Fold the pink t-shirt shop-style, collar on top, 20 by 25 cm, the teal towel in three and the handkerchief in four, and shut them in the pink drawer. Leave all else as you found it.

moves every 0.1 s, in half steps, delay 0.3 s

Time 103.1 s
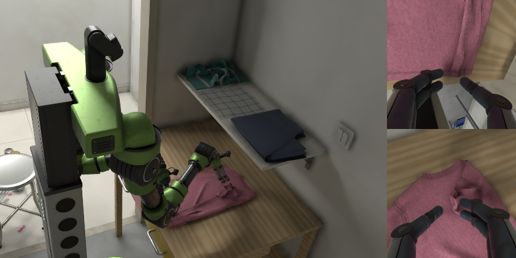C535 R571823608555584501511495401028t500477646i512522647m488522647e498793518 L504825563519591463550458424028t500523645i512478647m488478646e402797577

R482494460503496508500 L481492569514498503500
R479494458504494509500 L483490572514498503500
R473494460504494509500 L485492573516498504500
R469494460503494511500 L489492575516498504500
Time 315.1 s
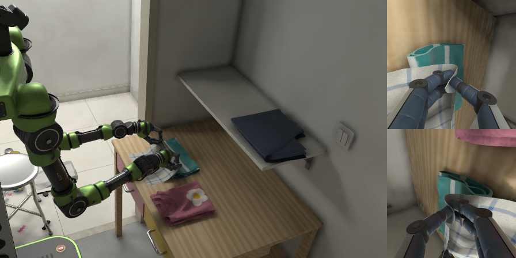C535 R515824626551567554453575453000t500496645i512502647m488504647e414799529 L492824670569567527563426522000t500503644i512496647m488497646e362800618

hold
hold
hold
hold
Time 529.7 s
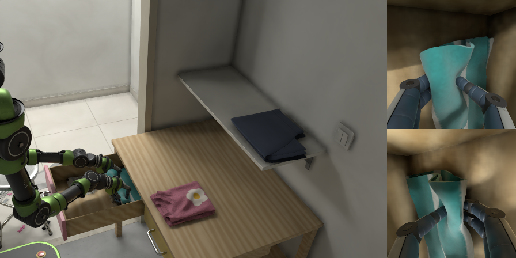C535 R455870607538590520420543457015t500485644i512517647m488517647e382800515 L438870640541590516586456525015t500516645i512485646m488485647e323801599

R494500495492500514500t500498500i500504500m500504500 L494498498494504521500t500504499i500498500m500497500
R492500497492500514500i500503500 L494498498495502519500i500499500m500498500
R492498497493500512500t500499499i500503500m500503500 L492498497495502519500t500501500i500498500m500497500
R492500497493500512500m500502500 L492498497497502518500t500501500i500497500m500497500
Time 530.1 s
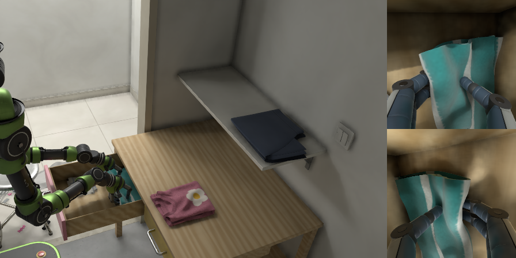C535 R453870606527595515416530455029t500475646i512521646m488521646e384800517 L437870640529595511592469524030t500524646i512477646m488478646e326801600

R494500495493500512500t500497499i500504500m500504500 L491500498498502516500t500502500i500497500m500497500
R494498495495500514500t500497500i500503500m500502500 L492500497497502513500
R494498495494500511500t500494500i500505500m500505500 L492498497499502512500t500505500i500496500m500496500
R492498497497500508500i500503500m500503500 L492498497500502510500t500503500i500498500m500498500
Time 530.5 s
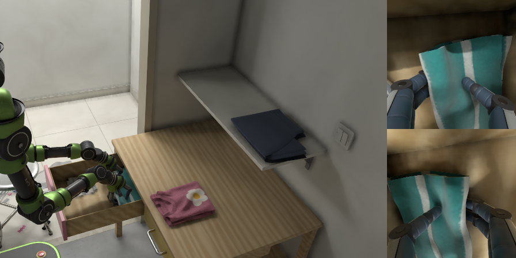C535 R452871605519598510414521454033t500474645i512524647m488524646e385800518 L435870640518598508595481524034t500526645i512475646m488475646e329801602

R492500497496500505500t500493500i500505500m500506500 L492498497498502509500t500507500i500495500m500495500
R494500495498500503500i500503500m500503500 L492498497500502507500t500504500i500498500m500497500
R494500495499500504500t500493500i500505500m500505500 L492498497500500507500t500507500i500495500m500494500
R494500495499500504500 L494498498501500506500t500505500i500497500m500497500
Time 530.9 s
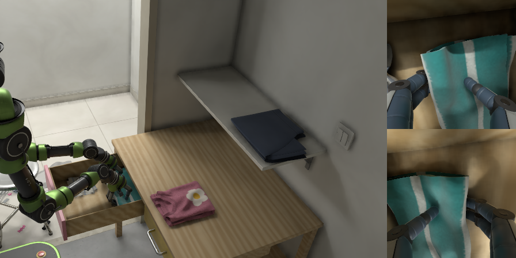C535 R451871605512599507413514453043t500469645i512529647m488528646e386799520 L434870639510599507597488522042t500531645i512472647m488472647e331801602

R494498495498500503500t500495500i500503500m500503500 L494500498499500504500t500505500i500496500m500496500
R494498498498500503500t500497501 Lm500498500
R494496498t500499501 L494496498
R492494497501500498500 L494492495501500498500t500503500
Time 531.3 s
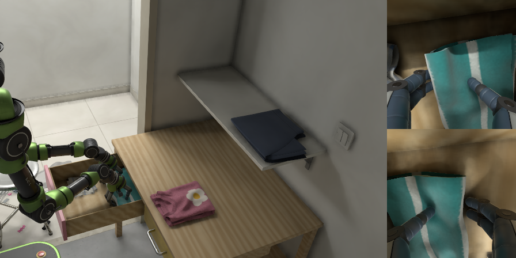C535 R449871604510599506413511453054t500462645i512533647m488533646e386799520 L433870639506600507597493522053t500537645i512468647m488467647e332801603

R490488493504500495500t500502500 L489486494501500496500t500497500i500503500m500503500
R487482490502500494500t500503500 L486482492503500492500t500492499i500506499m500505499
R486476489502500494500t500503500 L484476491502500491500t500488499i500508499m500508499
R486474489502500494500t500503500 L483474489502500491500t500499500i500497500m500497500
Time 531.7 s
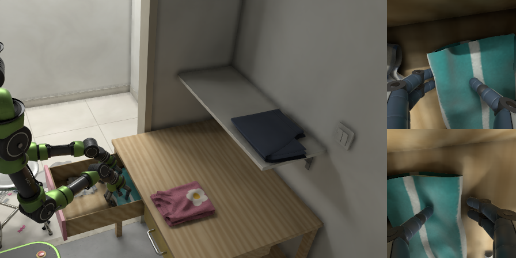C535 R448870604509600505412510453058t500460646i512534647m488534646e386799519 L432870639505600506597494522058t500540645i512465647m488465647e331801603

R486474489505500494500 L483474489500500490500t500503501m500495501
R486474489505500494500 L483476492500498490500
R486474489506500492500 L483476492502498491500
R486474489504500491500 L482474491502500491500
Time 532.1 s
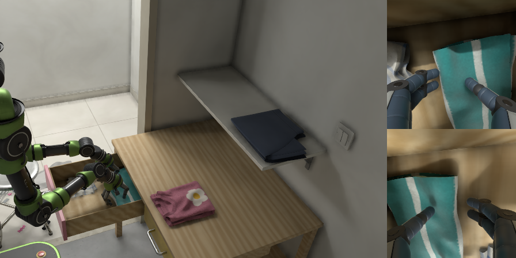C535 R446866602512599506413514453055t500463646i512534647m488534646e383800515 L429866637510599507597488522044t500532645i512471646m488471646e326801601

R484472488504500491500 L483474489503500490500
R485472486504500491500 L481474488501500488500
R485470486504500491500 L481472488501500488500
R484470485504500491500 L481470488500500490500
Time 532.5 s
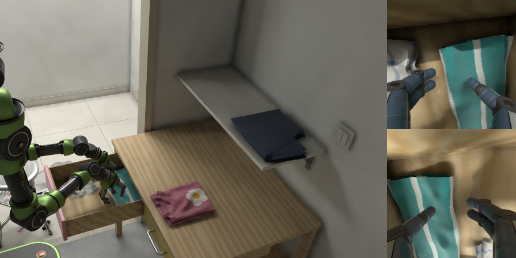C535 R444862600517598510414520453054t500464646i512534647m488534646e380801510 L427862636516598508596483522054t500536646i512465646m488465647e320801598

R484468485504500491500 L481470488500500490500
R482468484504500491500 L480470487500500490500
R483466482506500489500 L478468486501500488500
R483464482506500489500 L478466486501500488500
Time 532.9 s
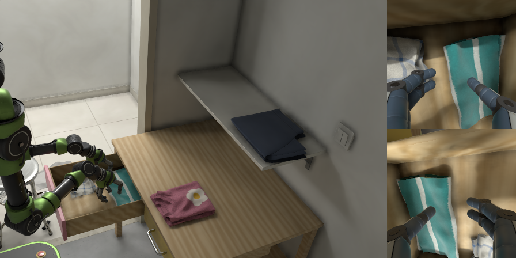C535 R441856598523597513415526454054t500464646i512534647m488534646e377801505 L423857634523597509594476522054t500536646i512465646m488465647e313800596

R483462482506500489500 L478466486501502488500
R483462482504500491500 L478466486501502488500
R487472485 L483474489
R492484491502500497500
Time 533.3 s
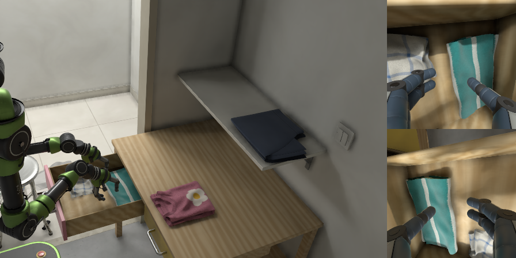C535 R439850595529594516417533455054t500464646i512534647m488534646e375801499 L420851632529595509593469522054t500536646i512465646m488465647e306799593

L497494498
hold
hold
R501488498i500501500m500501500 L500498497500500497500
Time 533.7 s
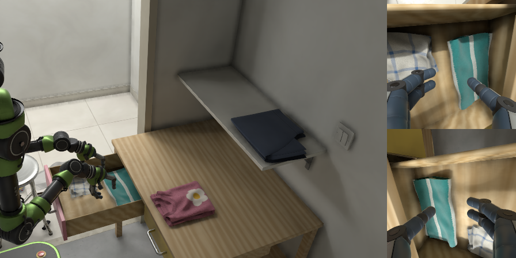C535 R436845593533593518418537456054t500464646i512534647m488534646e373801494 L417846630534593510591464521054t500536646i512465646m488465647e301798592

R502478497500502500500t500499500i500502500m500502500 L500496497501500496500
R504470495499504502500 L500494497501500496500
R506468495499504502500 L500492497502500494500t500501500i500499500m500499500
R508464496499504502500 L500492497
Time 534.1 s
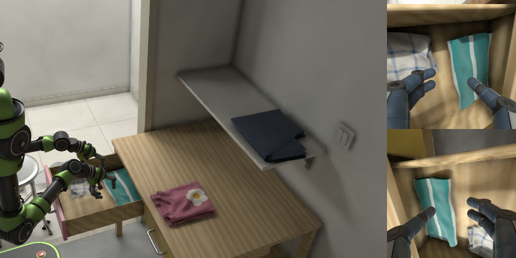C535 R436845593533593518418538456054t500464646i512534647m488534646e373801494 L417846630535593509591464521054t500536646i512465646m488465647e301798591

R511464496499504502500t500499500i500501500m500501500 L500492497502500494500
R514462495499506502500 L501490496502500494500
R515464494t500498500i500502500m500502500 L501490496502500494500t500501500i500499500m500499500
R518464493500506500500 L501490496502500494500
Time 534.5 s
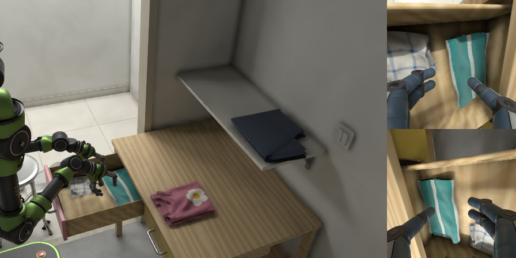C535 R438839592532593517417537458056t500463646i512536647m488536646e373801495 L417845629538592510590461521055t500536646i512465646m488465647e299797591

R519466495500506500500t500498500i500502500 L501492496502500494500t500501500i500499500m500499500
R522468494499506502500 L501492496502500494500m500499500
R523472493499506502500t500498500i500502500m500502500 L501492496502500494500
R526476492499506502500 L501492496503500492500
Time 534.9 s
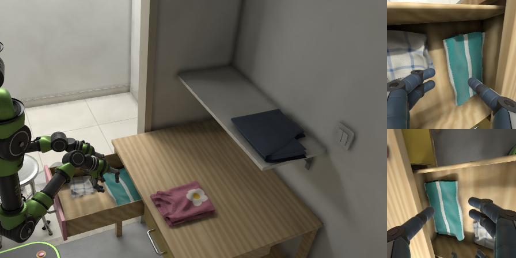C535 R441832591532593515415536460059t500462646i512537647m488537646e374801497 L418843629541591511588458520056t500537646i512464646m488464647e298797591

R528480493498506503500t500498500i500502500m500502500 L504492495503500492500t500501500i500498500m500498500
R535484494498508506500 L504494495503500492500
R542486494498508506500t500498500i500503500m500503500 L504494495502502494500t500502500
R552488492500510507500t500498500 L502496494502502494500
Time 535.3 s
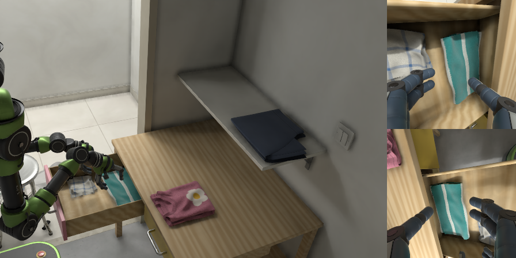C535 R445827590532594514414535463062t500460646i512539646m488539646e375801500 L418842628544589513587454520057t500538646i512464646m488464647e296796591

R560488493500510507500t500497500i500503500m500504500 L502496494502500494500
R568488494498510509500 L503496492502500491500
R574488496498508509500t500496500i500503500m500503500 L503496492t500501500i500499500m500499500
R582488495497508508500i500503500 L503496492502502491500
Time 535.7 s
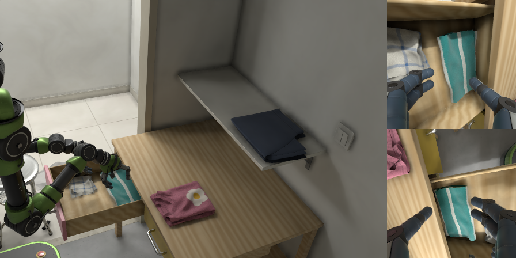C535 R452825589529595511411531467066t500458646i512541646m488541646e378801506 L419841628548587514585450518060t500539646i512462646m488462647e295796591

R588490494497510508500t500497500i500504500m500503500 L505496494503502492500t500501500i500498500m500498500
R592488495497510508500t500498500 L505498494503502492500
R594490496498510509500t500497500i500504500m500504500 L506496492503500492500t500501500
R595490497498510509500 L506496492502500491500
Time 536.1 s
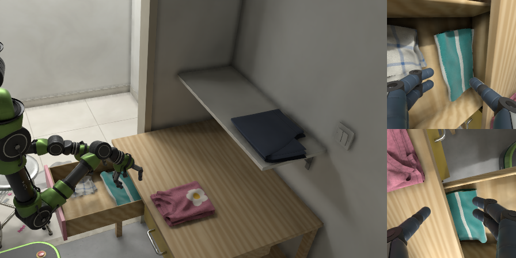C535 R466823588523597509407525472073t500454646i512544646m488544646e385800514 L420841627552584514582446518061t500540646i512462646m488462647e294796591

R595490497498510509500t500497500i500503500m500504500 L507496490502502491500
R592490498500510507500 L507498490502502491500
R591492496498510506500t500497500i500502500m500503500 L509498492503502492500t500501500i500499500m500499500
R585494497497510508500 L509496492502502491500
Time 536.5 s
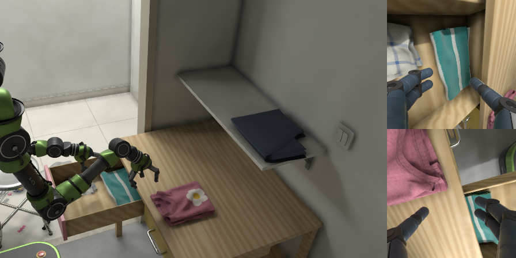C535 R483822588518598505404519478079t500451646i512548647m488548646e397796523 L421840626556581516580442516063t500541646i512460646m488460647e293795592

R581494496498510509500t500498500i500502500 L509496492502502491500t500502500i500498500m500498500
R572494497498510509500 L509496492502502491500
R564494499500510507500 L509498492502502491500
R554494499498510506500 L510496490502502491500
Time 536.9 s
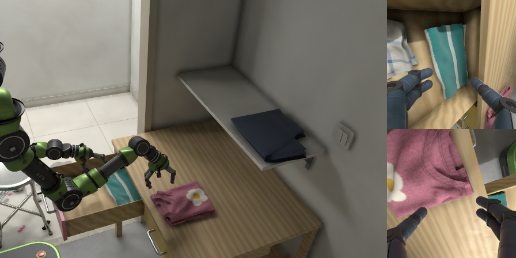C535 R500821587513599503402513484085t500449646i512550647m488551646e411790530 L423840624560578516577438514064t500541646i512460646m488460647e293795592

R544496498498508506500 L510496490502502491500
R535502497498506506500 L510496490502502491500
R531508496501504506500 L510498490502502491500t500501500i500499500m500499500
R525516497501504506500 L511498489502502491500
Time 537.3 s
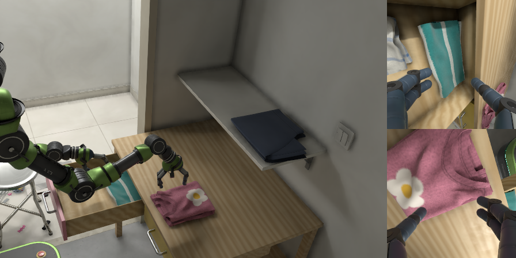C535 R512820587507600501401507490086t500448646i512551647m488551646e422783535 L425839623565575516574434513067t500542646i512459646m488459647e293795593

R521522499 L510498490503502492500t500502500i500498500m500498500
R517524498500504503500 L510498490502500494500
R512526497500504503500 L512498491502500494500t500501500
R507522498 L512498491500500493500
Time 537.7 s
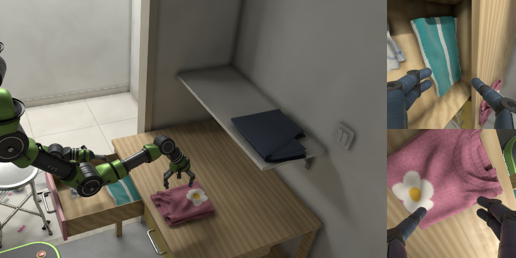C535 R519822587503600500400503493086t500448646i512551647m488551646e428777537 L427839622569571516570430511068t500543646i512458646m488458647e293796594

R503520500500502503500 L510498490502500491500
R500516500 L510498490502500491500
R500516500 L510498490503502492500t500501500i500499500m500499500
R498514499 L510496490502502494500
